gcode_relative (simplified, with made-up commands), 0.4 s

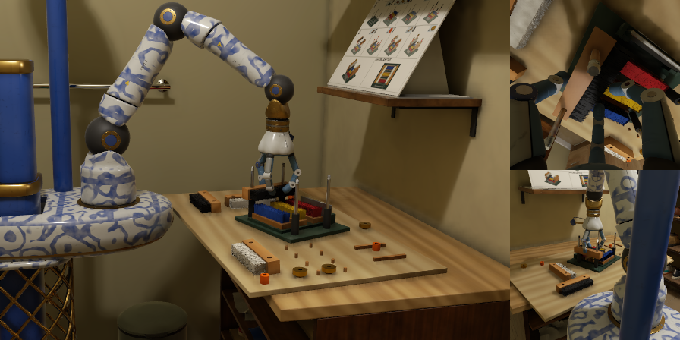R 471 -130 101, -1 3 -100, 36 -93 -3, 55, tips 0 -48 147, 21 20 144, -21 20 144. Base. Camera 25 -1561 445, 26 95 -20, 97 -26 3

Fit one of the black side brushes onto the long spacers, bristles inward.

G91 G1 X0.4 Y-0.2 Z61.6 A-0.8 B-0.5 C0.0 S85.0
M100 (thumb) 0.0 -9.2 0.0
M100 (index) 19.5 7.0 2.1
M100 (middle) -19.0 7.1 2.0
